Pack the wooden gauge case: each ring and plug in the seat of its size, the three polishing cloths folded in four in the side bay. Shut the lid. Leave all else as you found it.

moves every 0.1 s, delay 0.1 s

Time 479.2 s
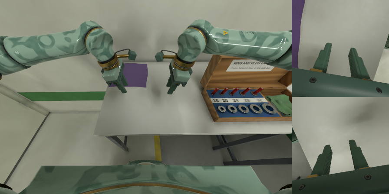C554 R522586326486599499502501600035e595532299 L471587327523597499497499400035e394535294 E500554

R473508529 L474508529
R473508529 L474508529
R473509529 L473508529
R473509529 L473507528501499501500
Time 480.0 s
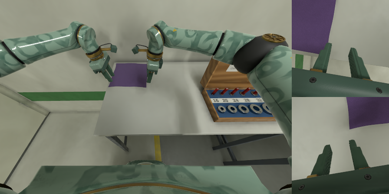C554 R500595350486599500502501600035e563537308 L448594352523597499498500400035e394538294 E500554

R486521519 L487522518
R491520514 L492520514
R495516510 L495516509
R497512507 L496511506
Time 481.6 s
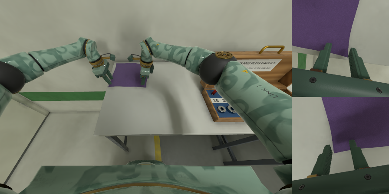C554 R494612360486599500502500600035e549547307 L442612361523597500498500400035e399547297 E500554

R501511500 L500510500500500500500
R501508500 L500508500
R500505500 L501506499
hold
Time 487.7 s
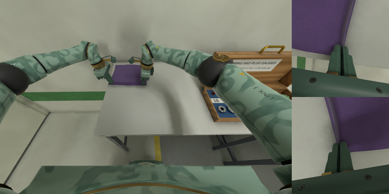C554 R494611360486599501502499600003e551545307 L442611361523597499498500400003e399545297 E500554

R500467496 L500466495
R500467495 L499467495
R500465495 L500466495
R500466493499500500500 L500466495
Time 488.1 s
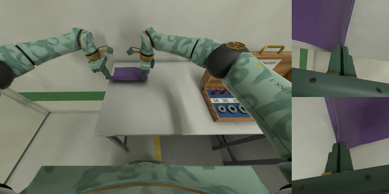C554 R494597358486599501502499600003e554536308 L442597359523597500497500400003e396537295 E500554

R500466492499501499500 L500465495499501500500
R500467490499503500500 L500466495499503500500
R500467487498505500500 L500467495499505500500
R500468484498506500500 L501468495498506500500
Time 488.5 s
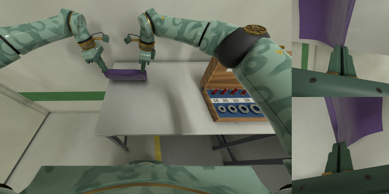C554 R494583355486599501505500600003e557528308 L442583357523597498495499400003e395530295 E500554

R499467482498507500500 L501467496498507501500
R499467481498508500500 L501467496498508501500
R499469481497508500500 L501469495498508501500
R499473479497510500500 L502473496498510500500
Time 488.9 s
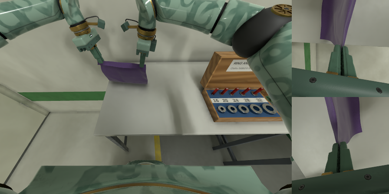C554 R493569347486599500516503599003e561520306 L443569355522597493484497401003e398521295 E500554

R499479476498512500500 L504478497498512501500
R499485475498513501500 L506484497498513501500
R499489475498513501500 L507489497498513501500
R499492476498513501500e509502500 L507492498498513501500
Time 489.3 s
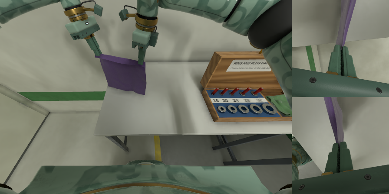C554 R493561337484599500533506594003e566516305 L445561354519597487467494406003e403516297 E500554

R498494477498512501500 L506494498499513502500
R498496477498513501500 L508495498499513502500
R498497477499513501500 L509496498499513501500
R497497477499513501500 L509496498499513501500
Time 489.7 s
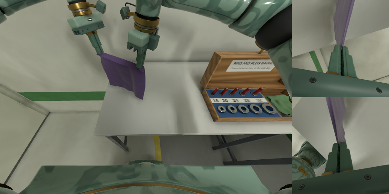C554 R492559328483599501551508586003e569518305 L448558353514597482450491414003e410513299 E500554

R497496478498513500500 L509496497499513501500
R496496478498512500500 L510496496499512501500
R495496478499512501500 L510496496499513501500
R495496478499513501500 L511496496499513501500
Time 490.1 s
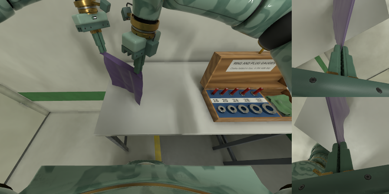C554 R490558319482598503566510575003e570518305 L452557352509597478434489425003e415511300 E500554

R496496480498513501500 L511496496499513502500
R495496480498513501500 L511497495499513502500
R494496480498513501500 L512497495499513501500
R493496480499513500500 L512496495499513501500
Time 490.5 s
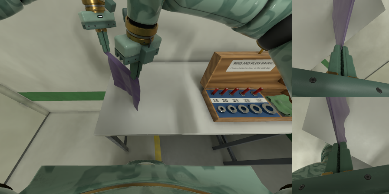C554 R488556310481598505579512560003e569518305 L457556350503597476421487440003e421509301 E500554

R493496480499512500500 L512496495499513501500
R493496481499513501500 L513497494499513501500
R494496482498513501500 L513497493499512501500
R494496483498512501500 L513496493499512501500
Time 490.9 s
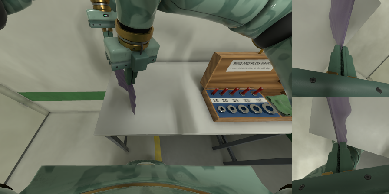C554 R485555303481598508589514544003e565517305 L462555348497596474411485456003e427507301 E500554

R493496483498512501500 L513496493499512501500
R494496486499510500500 L511497493499511501500
R495497488499508500500 L509498494499509501500
R496498491499506500500 L506499496500506501500
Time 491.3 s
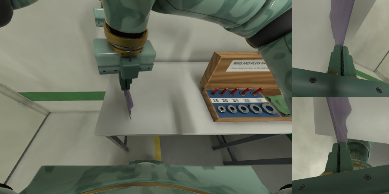C554 R482553297481598509595516528003e561516305 L468553345491596473406483472003e431505301 E500554

R497498493499504500500 L505499497500504500500
R498499496499502500500 L503499499500503500500
hold
R500500499500500500500
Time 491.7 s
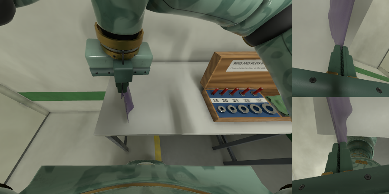C554 R481553295481598509596516523003e560516305 L470553344489596473404482478003e433505301 E500554

hold
L499499500
hold
hold
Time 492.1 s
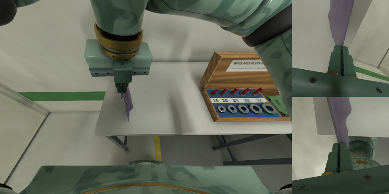C554 R481553294481598510596516523003e560516305 L469553344489596473404482478003e433505301 E500554

hold
hold
hold
hold
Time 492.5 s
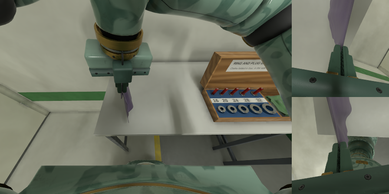C554 R481553294481598510596516523003e560516305 L469553344489596473404482478003e433505301 E500554

hold
R500503499 L498503500
R500508498499499501500 L497507500
R499514498 L496512500502500500500
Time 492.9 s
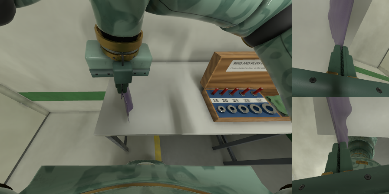C554 R481554294481598509596517523003e560517306 L469555344489596473404482478003e432505301 E500554

R499517498500500500500 L497516500
R502518498 L501518500
R507518499500499499500 L507517501501500499500
R513516501500499499500 L512515503
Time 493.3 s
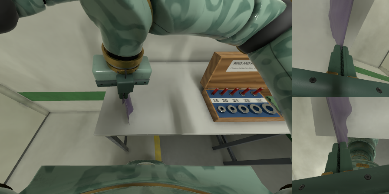C554 R482562294481598510596516523003e561522307 L470562344489596474404483478003e430509303 E500554

R516514502500500498500e512510501 L515513505502500498500
R517513503500500498500e515511501 L516512505
R517513502500499498500 L516512504501500498500
R517513502500499498500 L516513505501499498500
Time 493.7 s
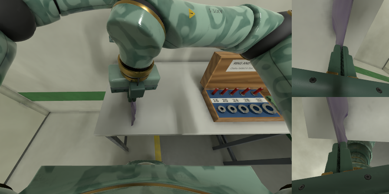C554 R488567296483598511596514523003e567525307 L476567345491596475404485478003e434513304 E500554

R516513502500500497500 L515513505502499498500
R516514502500500497500 L515513505502500498500
R515514502500499497500 L514513504502500497500
R515514502500499498500 L515514504
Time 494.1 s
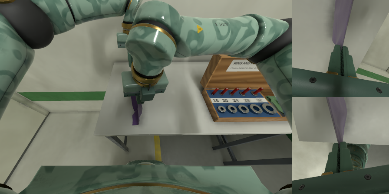C554 R495573297486598511597511523003e572528306 L483573347494597476403489477003e439518306 E500554

R515514502500500498500 L514514505501500498500
R516515502500500497500 L514514505501500498500
R516515502500499497500 L514514504502500497500
R515515502500499497500 L514514504
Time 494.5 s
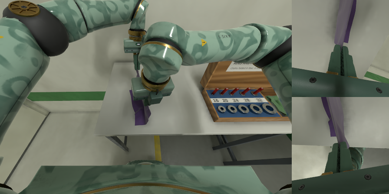C554 R501579299489599512597508523003e578530305 L489579348497597476403492478003e444523306 E500554

R515514502 L514514505501499498500
R515514502500500498500 L514514505501499497500
R516515502500500497500 L514514505502500497500
R515515502501499497500 L513514505502500498500
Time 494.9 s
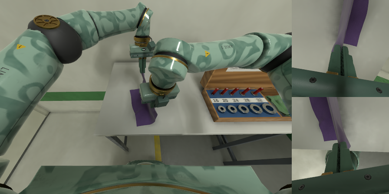C554 R507585300492599513597505523003e583533304 L495585350501597477403495477003e449528306 E500554

R515515502500499497500 L514514504502500498500
R515514502500500498500 L514514505502499498500
R514513501500500498500 L513513505502499498500
R512512501500499498500 L511511504501500498500
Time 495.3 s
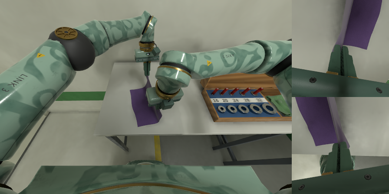C554 R513591302495599514597502523003e587535302 L501591351503597478403498477003e456533305 E500554

R510510500500499498500 L509509503
R508508500500500498500 L507507503
R507506500 L505505503502499499500
L502502502
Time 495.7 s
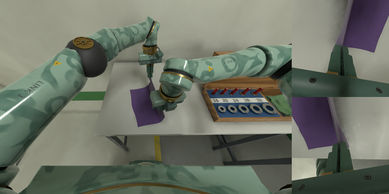C554 R516595303497599515597500523003e589536302 L504594352505597478403500477003e461536304 E500554

L499501502501500500500
L499500501
hold
L499499501
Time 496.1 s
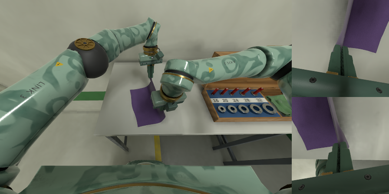C554 R516595303497599515597500523003e590536301 L504595352505597478403500478003e462536304 E500554

hold
hold
hold
R498501497499499499500 L496500500
R494502496 L493502499
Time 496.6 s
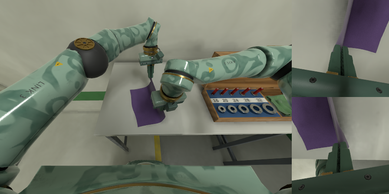C554 R516595303497599515597500523003e589536302 L504595352505597478403500478003e461536304 E500554

R490504495 L488503498
R488505494 L485504496500499500500
R487505493 L484504495500498499500
R487506493499499499500 L484505495
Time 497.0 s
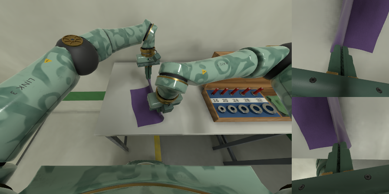C554 R512597301498599514597499523003e584538304 L500596351505597478403500477003e450535307 E500554

R486507493 L484507496
R487508493500499500500 L484508496
R488510494 L485509496
R488511495499499500500 L485510497501499500500
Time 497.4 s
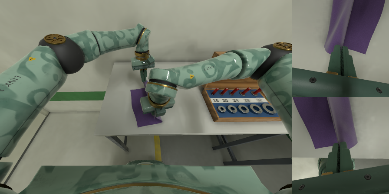C554 R506600299498599514597499524003e577540306 L494599348506597478403501476003e441536308 E500554

R488512495 L486511498
R489512495 L487512498500499500500
R490513495500499500500 L488512498
R491514495 L489512498
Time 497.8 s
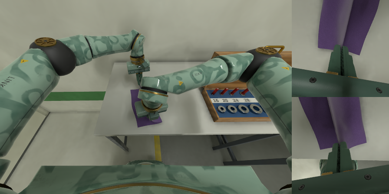C554 R501604298498599514597499525003e572544306 L488604347506597478403500476003e436538308 E500554

R492514495 L489514498501499500500
R493515496499499500500 L491515499
R494516496 L492514500
R495515496 L493514499
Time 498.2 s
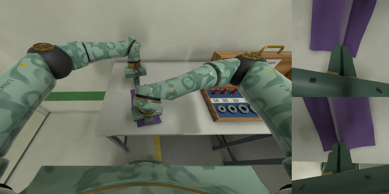C554 R498611297498599514597499525003e568548307 L485611346506597478403501475003e432542307 E500554

R496513496 L494513499
R497511497 L495510500
R499509498 L497508501
R500507497 L498506501
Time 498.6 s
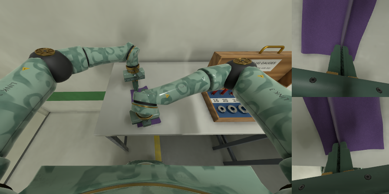C554 R496616296497599514597499525003e566551306 L483616346506597478403501475003e431544307 E500554

hold
L498501502
hold
R501501498
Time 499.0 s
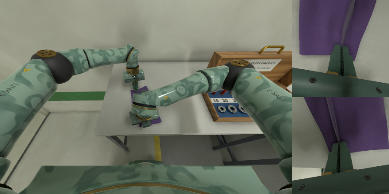C554 R496617296497599514597499525003e566551306 L483617345506597478403501475003e431545307 E500554

hold
R503500499499498499500 L499500502501499501500
R504499499 L499499502501498501500
R505499499499498500500
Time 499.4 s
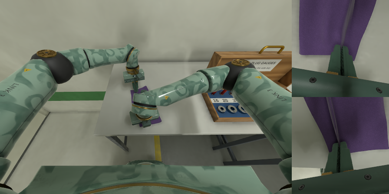C554 R496616296497599514596499527003e567551306 L483617346506597478403500474003e431545307 E500554

R504500499499498500500 L500498502501498500500
hold
R502501498
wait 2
R501501498500499500490 L499500501501500500490
